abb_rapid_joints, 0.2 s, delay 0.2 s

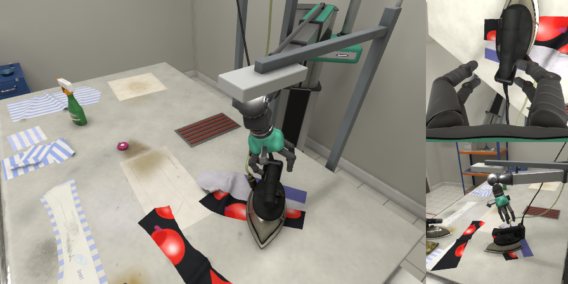R joints 18 266 266 17 -106 75, 969 -221 195, -18 35 -92, -5 -94 -35, 66, tips 19 -41 146, 18 41 146, -18 41 146, -18 -41 146. Torso joints 881. Camera 1549 -311 713, -78 -13 -61, -17 99 0
MoveAbsJ [17.7,265.7,265.7,17.0,-106.3,75.5], vmax, fine, tool0;
g_MoveTo 65.7;
Set_thumb [18.5,-40.8,146.2];
Set_index [18.4,40.9,146.5];
Set_middle [-18.4,41.1,146.4];
Set_ring [-18.4,-40.7,146.4];
Set_torso [880.7];

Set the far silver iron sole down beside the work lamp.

MoveAbsJ [16.1,258.0,258.0,19.1,-107.4,75.5], vmax, fine, tool0;
Set_thumb [18.5,-40.6,146.2];
Set_index [18.4,40.8,146.6];
Set_middle [-18.4,41.7,146.2];
Set_ring [-18.4,-40.9,147.1];
